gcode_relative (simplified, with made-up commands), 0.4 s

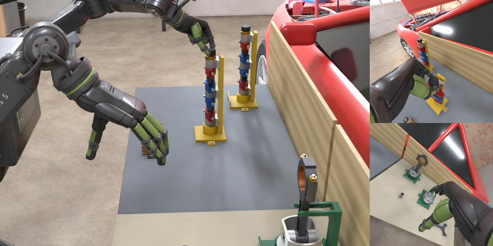R 398 -447 379, 0 0 -100, 100 0 0, 96, tips 15 -12 123, 21 106 124, 4 106 125, -13 107 122, -28 104 102. L 590 305 294, 44 -24 -87, -49 -87 -1, 12, tips 19 -27 124, 15 -65 125, 6 -45 63, -10 -43 56, -22 -42 51. Base. Camera 486 -1194 816, 1 89 -46, 100 -2 -2

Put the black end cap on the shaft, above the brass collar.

T1 G91 G1 X0.3 Y0.2 Z0.0
T2 G91 G1 X-0.4 Y0.2 Z0.0 A0.0 B0.0 C0.0 S23.0
T2 M100 (thumb) -1.7 19.8 3.3
T2 M100 (index) -2.1 -21.3 3.3
T2 M100 (middle) 0.0 1.1 5.0
T2 M100 (ring) 0.1 0.8 1.9
T2 M100 (little) -0.4 0.2 1.1
